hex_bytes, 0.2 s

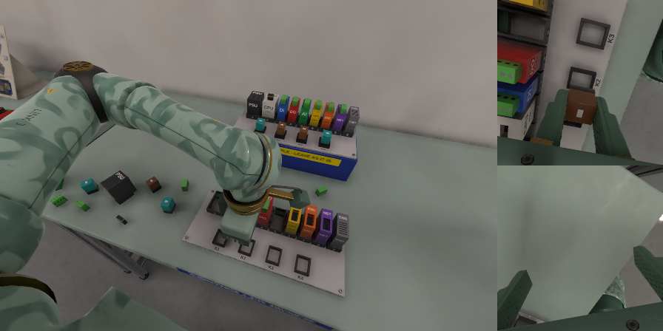R 572 229 87, 0 100 0, 40 0 -92, 110. L -5 395 185, -1 100 0, -32 0 -95, 27. Base. Head 22 47. Camera 479, 0 73 69, 100 0 0

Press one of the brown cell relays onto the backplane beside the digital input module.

80080080080080080000080C7FB8FD800800800FFF800800800800800
